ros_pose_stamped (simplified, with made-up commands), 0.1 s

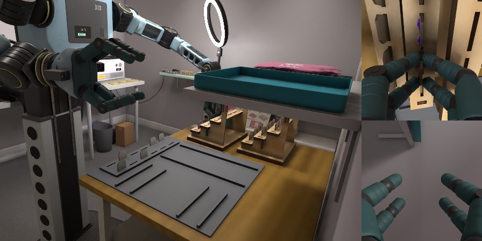R 552 -389 403, 99 14 -1, 1 0 100, 48, tips 18 -32 131, 19 32 131, -19 32 131, -19 -32 131. L 490 403 120, 18 -3 -98, 95 -26 18, 1, tips 19 8 130, 19 -9 131, -19 -9 131, -19 8 131. Base. Camera 785 -735 470, -36 88 -31, 92 40 5
right_pose: {position: {x: 0.5521, y: -0.3889, z: 0.4032}, orientation: {x: 0.466, y: 0.535, z: 0.533, w: 0.461}}
right_gripper: {position: 0.0478}
right_thumb: {thumb_x: 0.0185, thumb_y: -0.0321, thumb_z: 0.1312}
right_index: {index_x: 0.0186, index_y: 0.0320, index_z: 0.1310}
right_middle: {middle_x: -0.0186, middle_y: 0.0320, middle_z: 0.1307}
right_ring: {ring_x: -0.0186, ring_y: -0.0315, ring_z: 0.1309}
left_pose: {position: {x: 0.4897, y: 0.4030, z: 0.1204}, orientation: {x: 0.790, y: 0.606, z: 0.062, w: 0.066}}
left_gripper: {position: 0.0005}
left_thumb: {thumb_x: 0.0187, thumb_y: 0.0077, thumb_z: 0.1304}
left_index: {index_x: 0.0186, index_y: -0.0090, index_z: 0.1307}
left_middle: {middle_x: -0.0186, middle_y: -0.0088, middle_z: 0.1312}
left_ring: {ring_x: -0.0186, ring_y: 0.0080, ring_z: 0.1310}
base: {forward: 0.0000, left: 0.0000, turn_left: 0.000}

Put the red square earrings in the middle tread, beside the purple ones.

right_pose: {position: {x: 0.5522, y: -0.3890, z: 0.4031}, orientation: {x: 0.466, y: 0.534, z: 0.534, w: 0.461}}
right_gripper: {position: 0.0480}
right_thumb: {thumb_x: 0.0185, thumb_y: -0.0323, thumb_z: 0.1313}
right_index: {index_x: 0.0186, index_y: 0.0319, index_z: 0.1310}
right_middle: {middle_x: -0.0186, middle_y: 0.0327, middle_z: 0.1307}
right_ring: {ring_x: -0.0186, ring_y: -0.0316, ring_z: 0.1310}
left_pose: {position: {x: 0.4887, y: 0.4040, z: 0.1268}, orientation: {x: 0.790, y: 0.606, z: 0.062, w: 0.067}}
left_gripper: {position: 0.0099}
left_thumb: {thumb_x: 0.0187, thumb_y: 0.0127, thumb_z: 0.1304}
left_index: {index_x: 0.0186, index_y: -0.0150, index_z: 0.1307}
left_middle: {middle_x: -0.0186, middle_y: -0.0148, middle_z: 0.1312}
left_ring: {ring_x: -0.0186, ring_y: 0.0140, ring_z: 0.1310}
base: {forward: 0.0001, left: 0.0000, turn_left: 0.000}
